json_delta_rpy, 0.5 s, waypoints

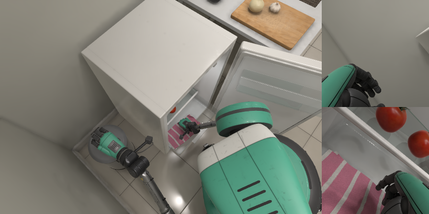R 303 -415 148, -12 6 -99, 59 -80 -11, 53, tips 15 1 125, 15 93 126, 6 43 74, -10 40 66, -22 39 60. L 691 -209 804, 55 -46 -70, -54 44 -72, 20, tips 15 -29 125, 21 -64 125, 4 -64 125, -12 -65 122, -28 -68 109. Camera 425 42 1637, 2 -40 -92, -100 5 -5

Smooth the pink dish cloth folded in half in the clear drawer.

{"right": {"position": {"x": -18.5, "y": -17.3, "z": 4.4}, "rotation": {"roll": 1.1, "pitch": 1.1, "yaw": -3.1}, "grip": 0.61, "thumb": {"thumb_x": 0.0, "thumb_y": -5.0, "thumb_z": 0.0}, "index": {"index_x": 0.0, "index_y": 4.0, "index_z": 0.0}, "middle": {"middle_x": 0.0, "middle_y": 0.0, "middle_z": 0.1}, "ring": {"ring_x": -0.1, "ring_y": 0.0, "ring_z": 0.0}, "little": {"little_x": 0.5, "little_y": 0.0, "little_z": 0.5}}, "left": {"position": {"x": -0.1, "y": 0.1, "z": -0.1}, "thumb": {"thumb_x": -0.2, "thumb_y": 0.7, "thumb_z": -0.1}, "index": {"index_x": 0.0, "index_y": -0.2, "index_z": 0.1}, "middle": {"middle_x": 0.0, "middle_y": 0.4, "middle_z": 0.5}, "ring": {"ring_x": 0.0, "ring_y": -0.1, "ring_z": 0.0}, "little": {"little_x": 0.1, "little_y": -0.2, "little_z": 0.0}}}
